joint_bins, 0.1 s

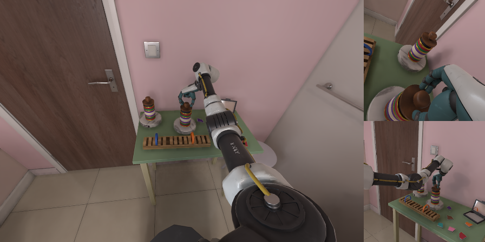R joints 63 42 48 52 -89 -50, 574 -552 190, 0 0 -100, 89 45 0, 40, tips 15 19 125, 23 74 125, 6 74 125, -10 41 66, -21 39 60. Torso joints 302. Head -41 38. Camera 91 -63 650, 55 -52 -66, -66 -75 4

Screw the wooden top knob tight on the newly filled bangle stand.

128 128 128 128 128 128 108 128 128 128 128 128 128 128 128 128 128 128 128 128 128 128 128 128 128
